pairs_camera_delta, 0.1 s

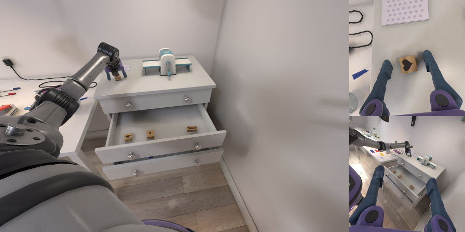R 315 -27 221, -78 -30 55, 62 -50 61, 100. L -336 -235 817, -21 21 95, 93 -25 26, 75. Camera 1243, 0 -74 -68

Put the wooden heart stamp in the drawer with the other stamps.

R: position x=+0 y=+0 z=+0 | L: position x=+1 y=+0 z=+0 grip=-40
